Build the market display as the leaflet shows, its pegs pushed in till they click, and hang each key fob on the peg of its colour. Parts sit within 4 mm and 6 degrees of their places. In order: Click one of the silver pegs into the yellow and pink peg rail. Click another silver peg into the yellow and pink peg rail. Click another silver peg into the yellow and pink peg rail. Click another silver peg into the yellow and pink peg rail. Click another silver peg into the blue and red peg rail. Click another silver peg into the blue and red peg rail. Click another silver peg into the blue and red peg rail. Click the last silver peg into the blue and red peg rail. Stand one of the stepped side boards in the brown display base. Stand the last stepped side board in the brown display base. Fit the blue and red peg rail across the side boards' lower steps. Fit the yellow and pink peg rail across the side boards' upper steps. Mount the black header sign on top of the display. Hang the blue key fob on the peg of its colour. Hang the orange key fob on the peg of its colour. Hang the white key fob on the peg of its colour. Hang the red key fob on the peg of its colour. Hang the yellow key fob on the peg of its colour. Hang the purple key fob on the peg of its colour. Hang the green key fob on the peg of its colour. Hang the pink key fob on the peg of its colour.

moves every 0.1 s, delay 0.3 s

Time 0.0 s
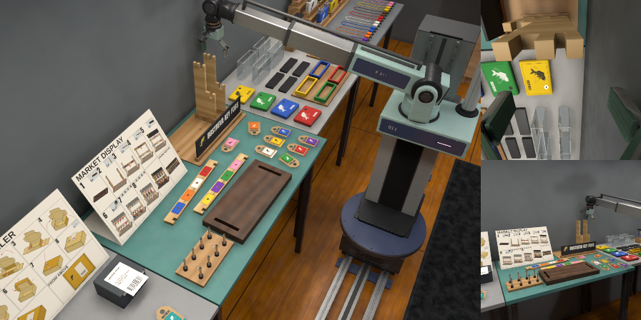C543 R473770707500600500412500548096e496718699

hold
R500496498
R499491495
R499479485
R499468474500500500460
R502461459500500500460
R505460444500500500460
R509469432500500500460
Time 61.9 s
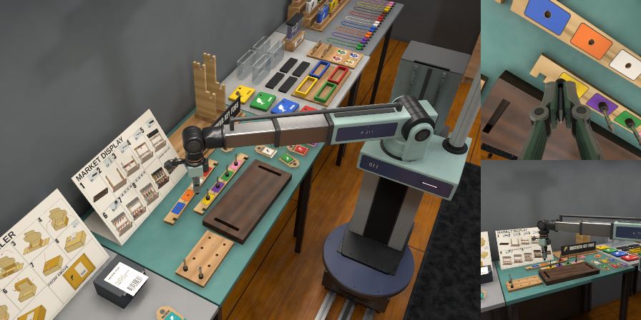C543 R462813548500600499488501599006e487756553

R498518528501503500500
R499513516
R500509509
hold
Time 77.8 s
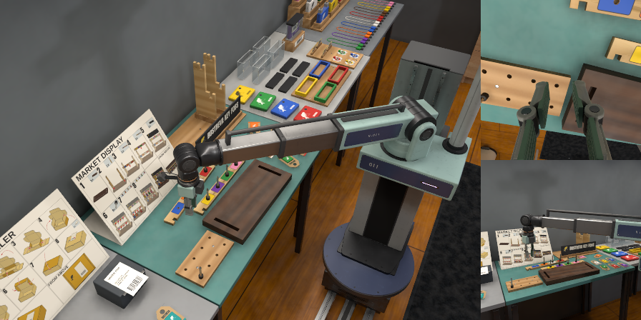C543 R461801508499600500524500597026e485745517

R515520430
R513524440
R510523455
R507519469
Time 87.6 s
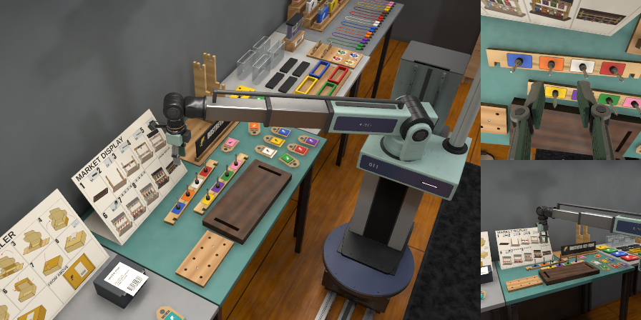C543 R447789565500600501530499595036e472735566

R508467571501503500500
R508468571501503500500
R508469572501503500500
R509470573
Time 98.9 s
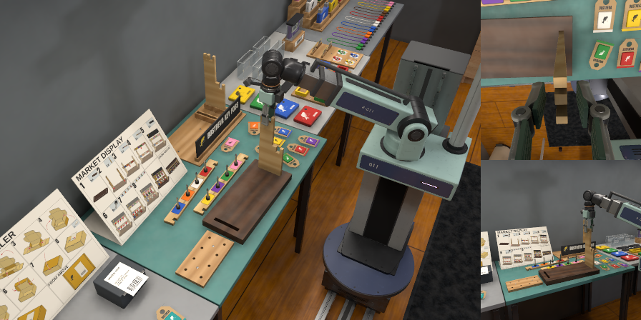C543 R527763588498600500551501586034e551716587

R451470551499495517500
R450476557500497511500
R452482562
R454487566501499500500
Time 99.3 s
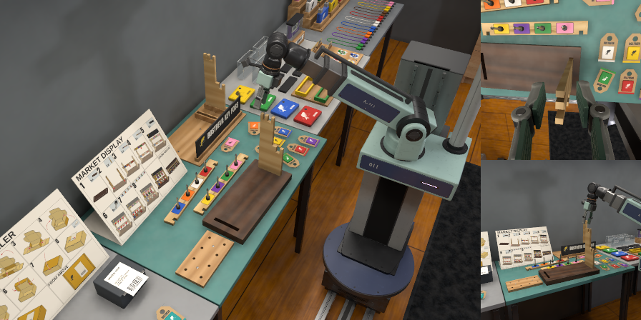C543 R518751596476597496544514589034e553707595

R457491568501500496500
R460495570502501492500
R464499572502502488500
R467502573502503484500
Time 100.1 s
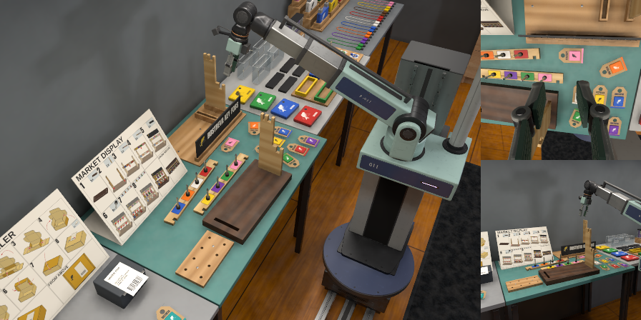C543 R490743637478597497543512590034e524698630

R473513575
R474515574
R475519571
R477521564
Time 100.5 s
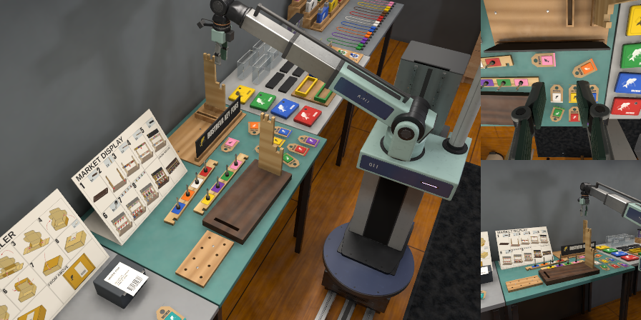C543 R481746660497600499548502588034e504698650

R481522552
R486520537
R491516523
R495512511
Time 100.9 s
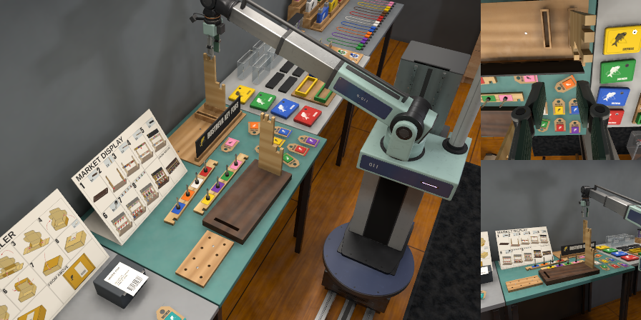C543 R473751682500600500548500587034e494702670

R498508505
hold
hold
hold
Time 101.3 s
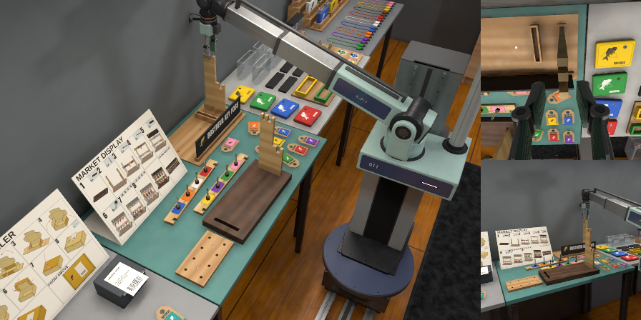C543 R470757692500600500548500587034e490706679

hold
R500506500
R500512501
R500521501
R500528501
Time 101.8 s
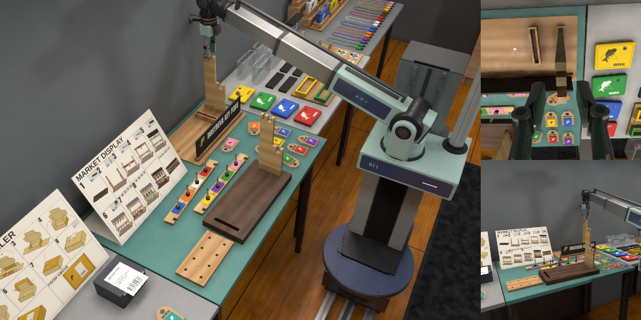C543 R470758692500600500548500587034e490707679

R500533500
R500534500
R500529500
R500524500
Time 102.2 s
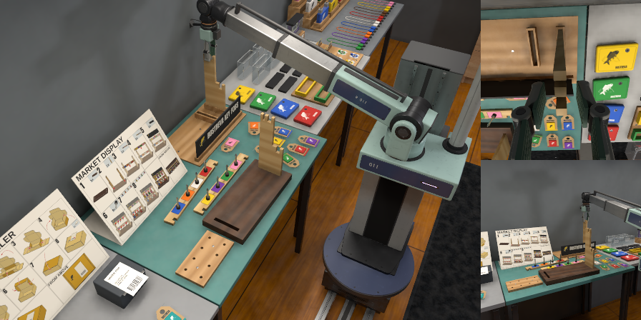C543 R470764693500600500548500587034e490712680

R500516500
R500510500
R500506500
hold
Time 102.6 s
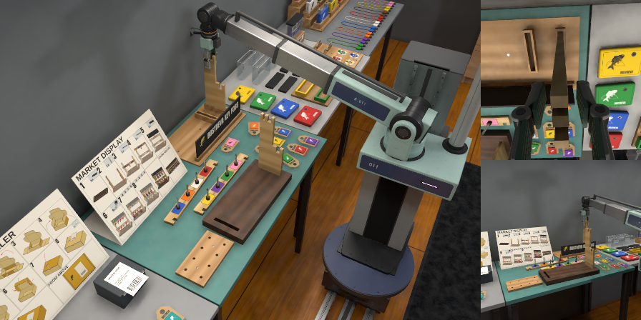C543 R470773693500600500548500587034e490720679

hold
R500500500500500500466
hold
hold
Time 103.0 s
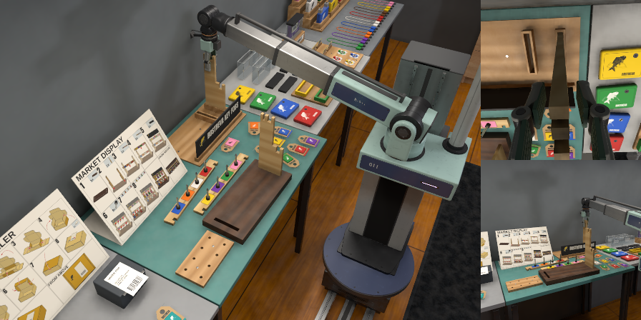C543 R470775693500600500548500587034e491723679

hold
hold
hold
hold
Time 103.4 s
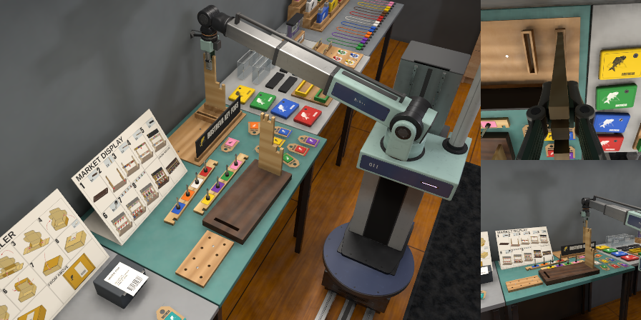C543 R470775693500600500548500587011e491723679

hold
R500494500
R500487500
R500477500
R500469500
R499462497
R499457491
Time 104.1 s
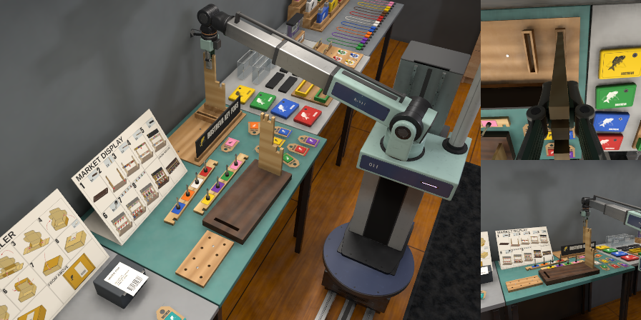C543 R470773693500600500548500587011e491722679

R499452476
R499449460
R501452443500500501500
R502457432500500502500
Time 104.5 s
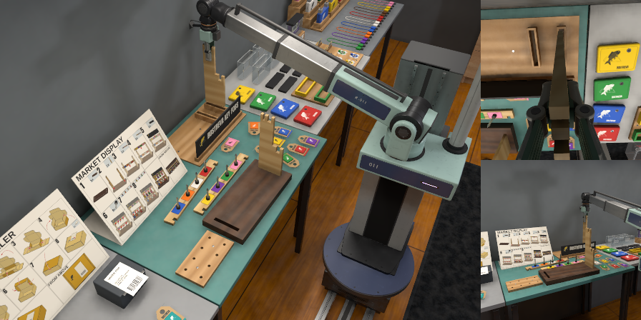C543 R469762691500600500548500587011e490713679

R504467426500501503500
R504474422
R506481420
R507486419499500501500
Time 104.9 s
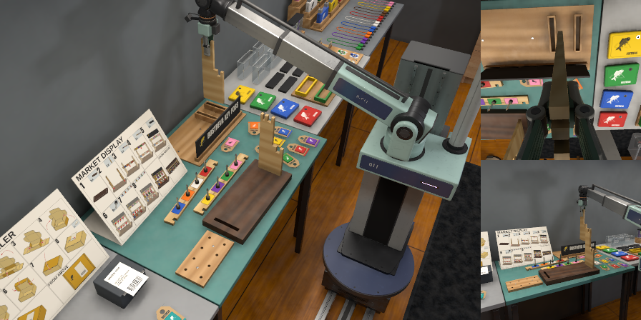C543 R469747674498600500548500587011e491700666

R508491418499500501500
R509494418
R510497418500501501500
R510500418
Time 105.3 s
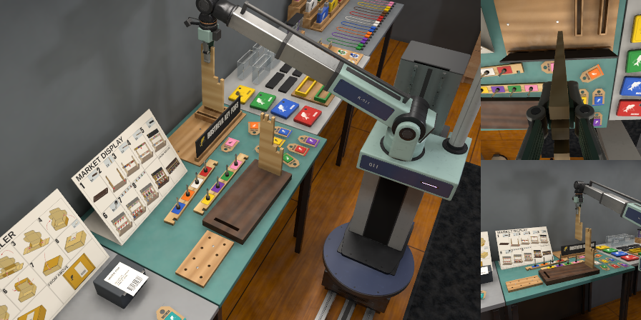C543 R471741650497600500549501587011e494694644

R510502418500501500500
R510503417
R510505418
R511507418
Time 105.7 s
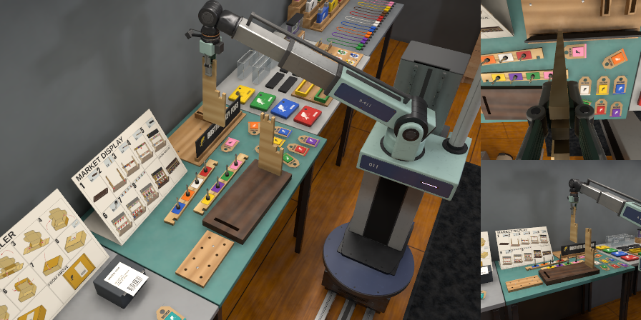C543 R474741624496600501550502587011e498693621

R511509419499501499500
R511511419
R510513419499501498500
R510516419
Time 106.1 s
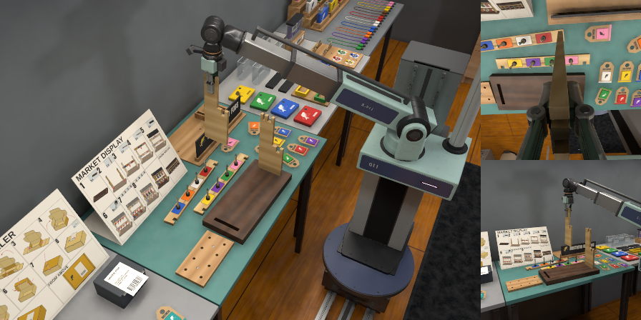C543 R477742598496600501550501587011e502695598

R510518419500500498500
R510520420500500498500
R510522421
R509525422499501498500
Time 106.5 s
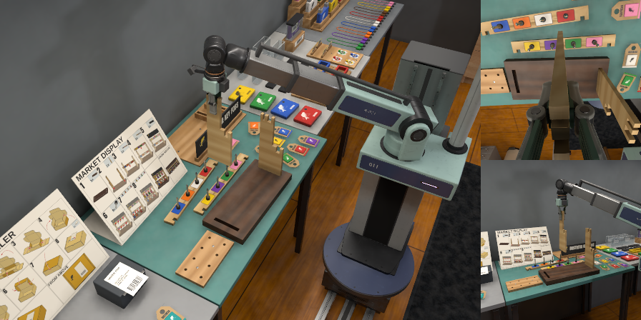C543 R480747573498600500551501586011e505698576

R509527422
R508529424
R508530429
R507528438
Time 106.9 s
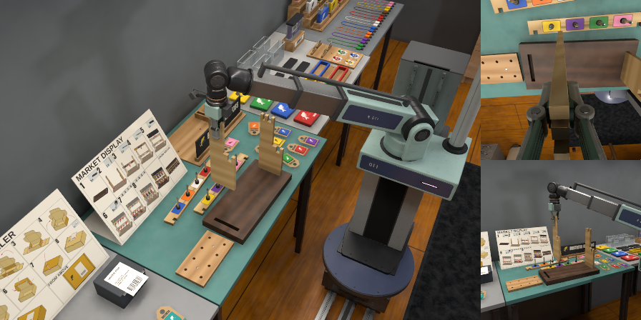C543 R483754549499600501551500586011e507704555

R505524452
R504518466
R502512479
R501508488
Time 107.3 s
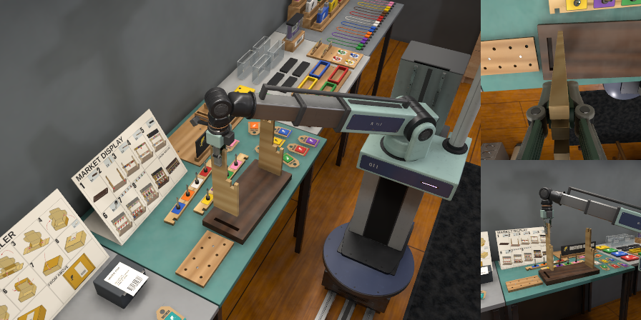C543 R486763527500600500552500586011e508712536

hold
hold
hold
hold
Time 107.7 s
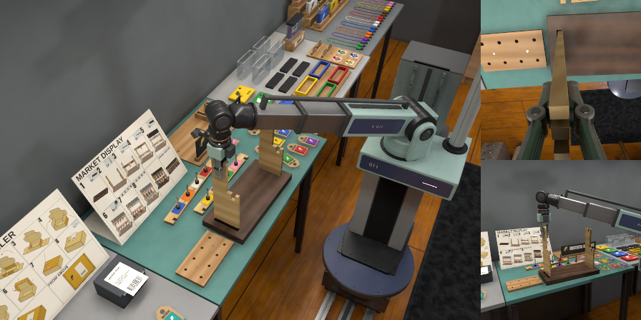C543 R486767520500600500552500586011e509717528

hold
R500500500
R500501500
R500502500
R500503500
R500505500
R500506500
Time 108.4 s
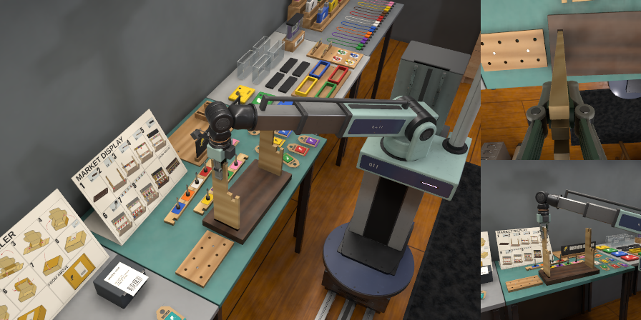C543 R486768519500600500552500586011e509717528

R500507500
R500507500
R500506500
R500507500
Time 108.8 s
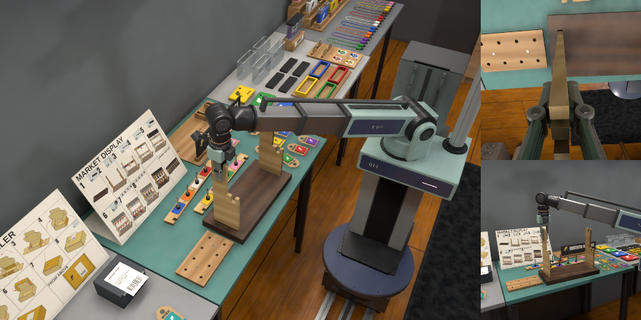C543 R486769519500600500552500586011e509719528

R500506500
R500506500
R500506500
R500506500
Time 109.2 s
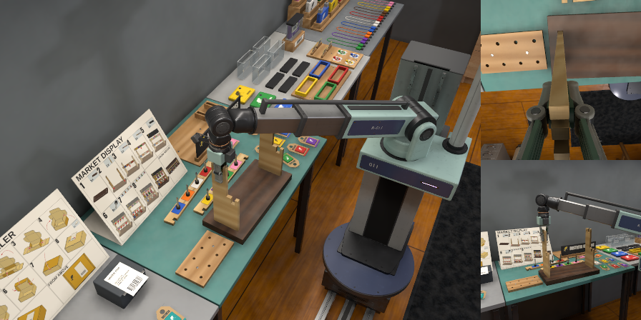C543 R486772519500600500552500586011e509720528

R500507500
R500506500
R500505500
hold
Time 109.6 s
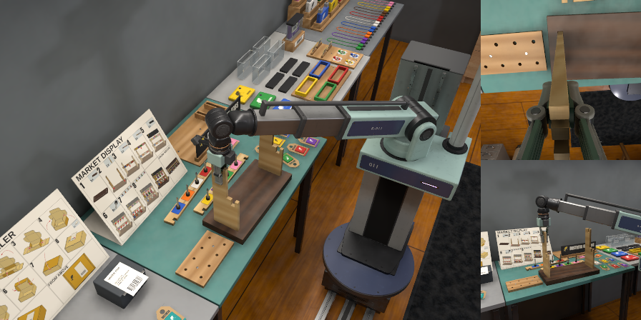C543 R486774519500600500552500586011e509722528

hold
hold
R500501500501500500523
hold
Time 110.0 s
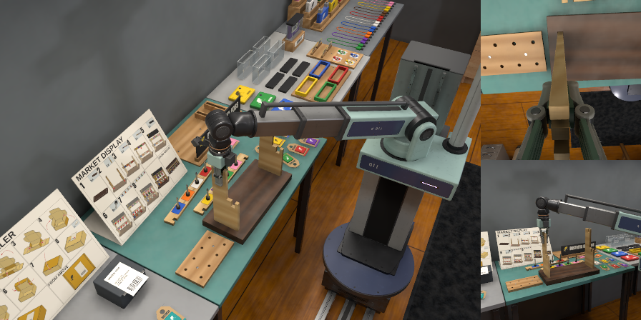C543 R486775519500600500552500586011e509724528

hold
hold
hold
hold
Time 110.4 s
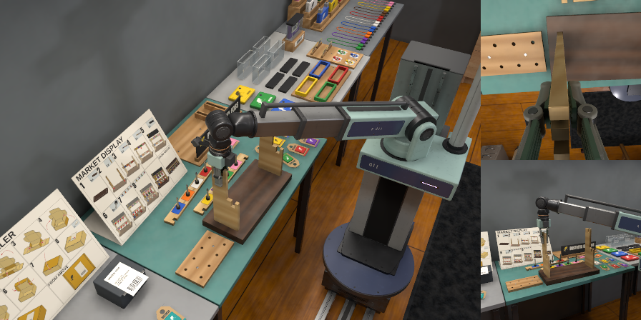C543 R486775519500600501552500586025e509724527

R500497500
R500491500
R500480500
R500467500
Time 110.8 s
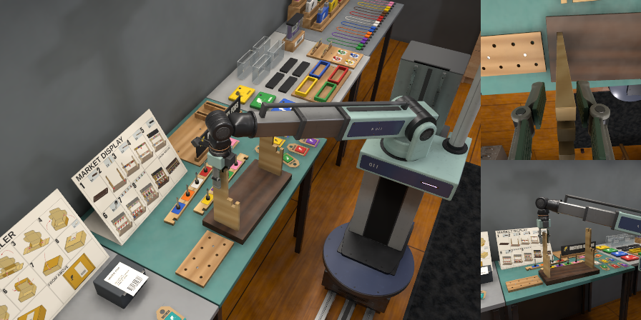C543 R486775519500600501552499586034e509724527

R497457502499497500500
R492451505499493500500
R482456512499486500522
R472467521499478500500
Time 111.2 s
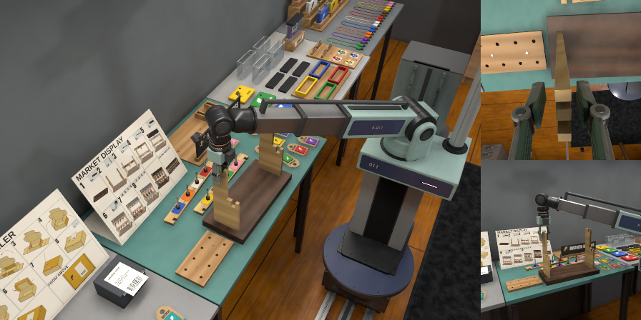C543 R486769519500600501552499586034e509720527

R464484530500471499500
R461502537501466498500
R462518540501464498500
R464531542502463498500
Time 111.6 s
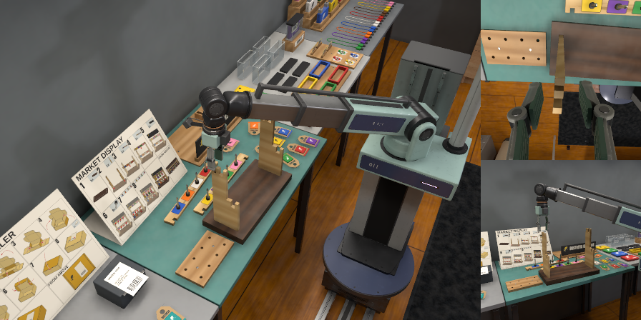C543 R480756523500600500538500593050e505708530

R468541542502463497500
R472548542502463497500
R475555540503463497500
R479560539503463497500
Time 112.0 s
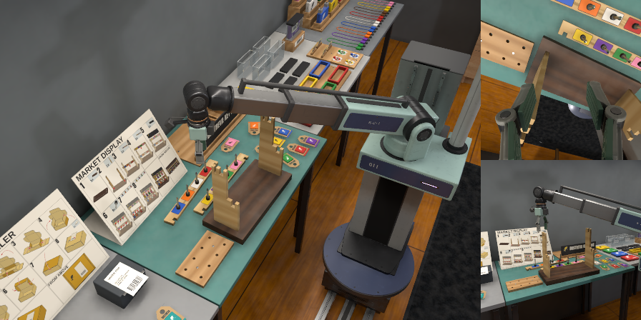C543 R469761536502600501500499600056e492710539

R483563536503463496500
R485565533503463496500
R488563530503463495500
R490560527503463495500
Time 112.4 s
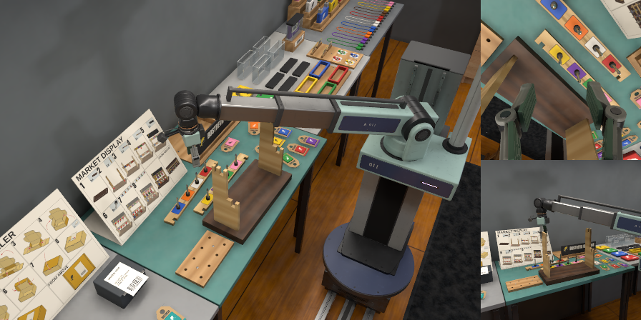C543 R461778548504600505462497592056e483724548

R492555523503464495500
R494548520503467496500
R496539515503473497500
R498529511502480497500
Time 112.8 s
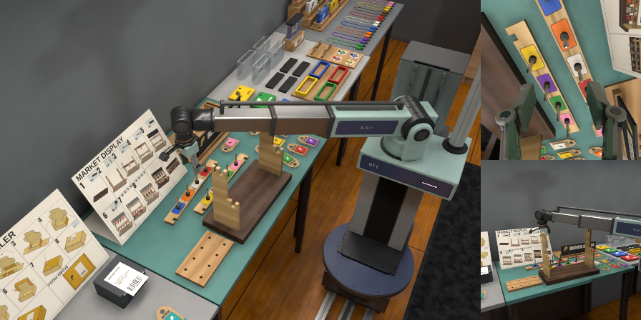C543 R457798557507599510429498570056e478741554

R498520507502487498500
R499513505501492499500
R499508503
R500504501500498500500
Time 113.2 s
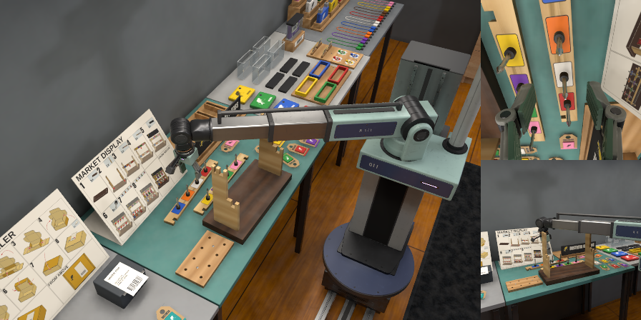C543 R456810562507599515412499547056e477753557

R500502500500499500500
hold
hold
hold
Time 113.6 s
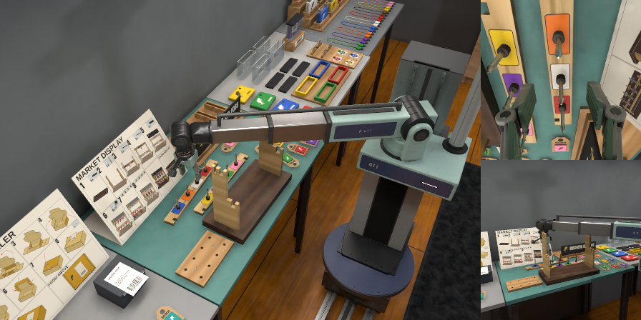C543 R455813563507598516409500542056e476757557

R500506500
R500514500
R501524500
R501531500
R501535500
R500536500
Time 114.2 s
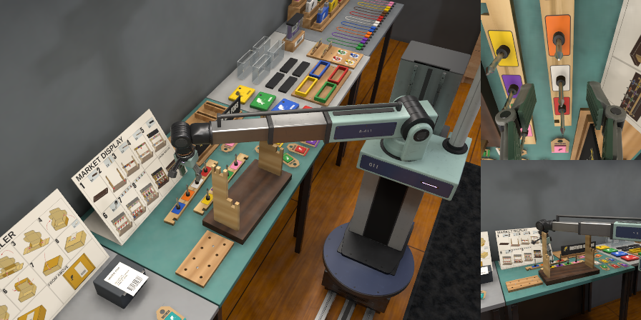C543 R455814563507598516409500542056e476758557

R500533500
R500528500
R500520500
R500513500
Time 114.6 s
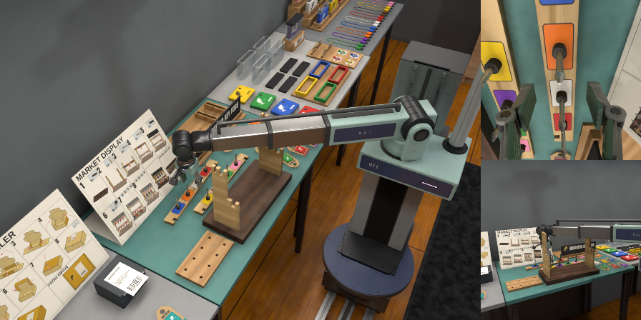C543 R456824563507598516409500542056e477767557

hold
hold
hold
R500500500500500500472
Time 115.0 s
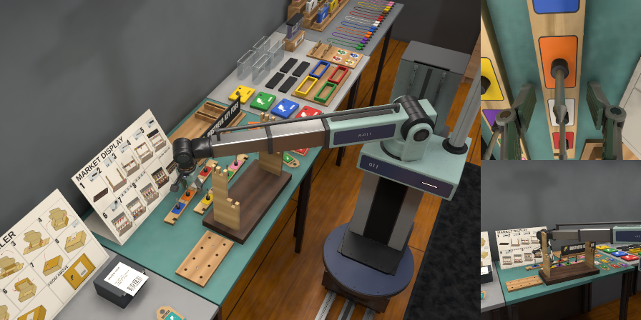C543 R456832563507598516409500542056e476773557

hold
hold
hold
hold
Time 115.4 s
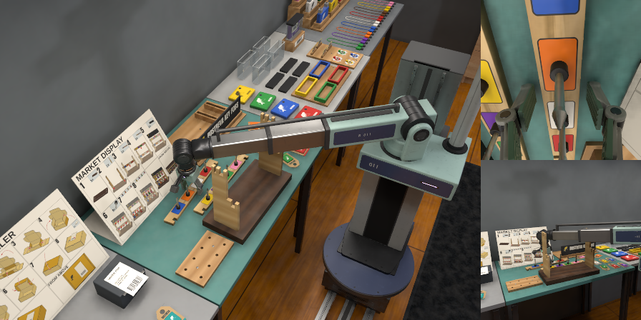C543 R456832563507598516409500542053e476774557

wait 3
R500494500
R500487500
R500476499
R501465499500500501500
R503450497502500505500
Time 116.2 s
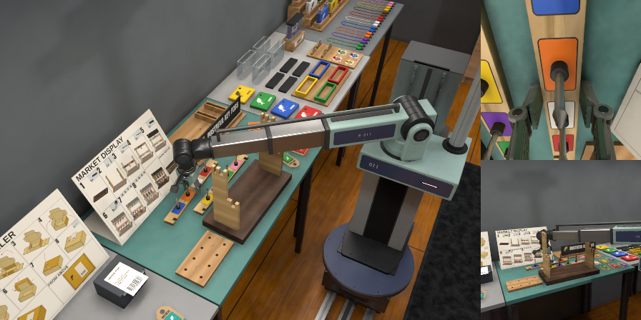C543 R456832563507598516409500542039e476773557

R506439495505501509500
R508430492508501514500
R511428490510501518500
R513429488511501521500
